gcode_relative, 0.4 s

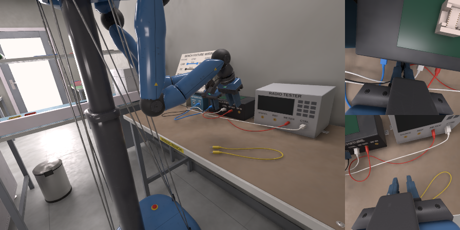R 398 -275 164, 41 -1 -91, 0 -100 0, 24. L 544 -29 61, 25 1 -97, 2 -100 -1, 11. Base. Camera -255 -742 403, 52 79 -33, 81 -58 -11

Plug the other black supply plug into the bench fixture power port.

T2 G91 G1 X6.2 Y-0.1 Z0.5 A0.0 B0.0 C0.0 S0.0
